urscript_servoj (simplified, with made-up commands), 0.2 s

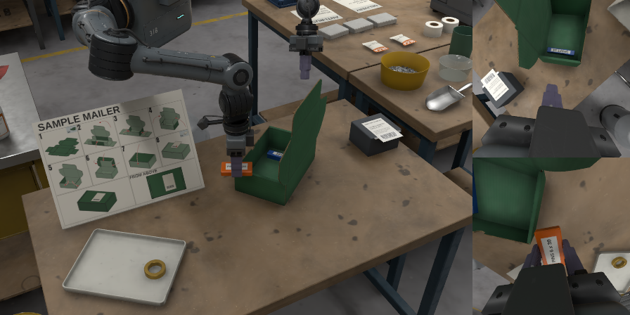R joints 103 41 -116 100 -72 7 117, 493 -250 139, 0 0 -100, 51 -86 0, 44. L joints 95 52 -92 114 -64 3 66, 497 149 231, 21 -40 -89, -98 -9 -19, 0. Torso joints 421. Base. Camera 1081 -1152 1002, -43 66 -61, 85 53 -2
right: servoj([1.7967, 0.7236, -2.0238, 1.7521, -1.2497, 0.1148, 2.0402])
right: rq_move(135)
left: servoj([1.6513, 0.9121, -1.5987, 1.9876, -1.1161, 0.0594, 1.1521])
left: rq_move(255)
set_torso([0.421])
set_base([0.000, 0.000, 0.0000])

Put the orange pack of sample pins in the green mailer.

right: servoj([1.7564, 0.5989, -1.9780, 1.6795, -1.2539, 0.1168, 2.2926])
right: rq_move(161)
set_base([0.000, 0.000, -0.0003])
